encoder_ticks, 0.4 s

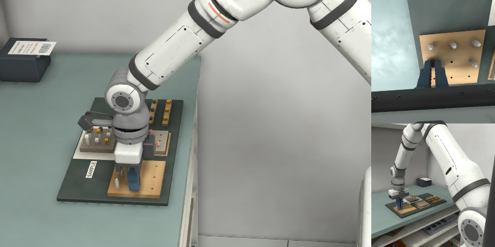R joints -6 38 98 0 43 -5, 620 62 35, 1 0 -100, 19 -98 0, 7. Torso joints 500. Base. Camera 271 876 815, 23 -78 -58, -96 -27 -2
1976,2485,3161,2049,2539,1993,7,500,0,0,2048

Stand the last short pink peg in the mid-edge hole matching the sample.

1988,2454,3155,2048,2578,1982,4,500,0,0,2048
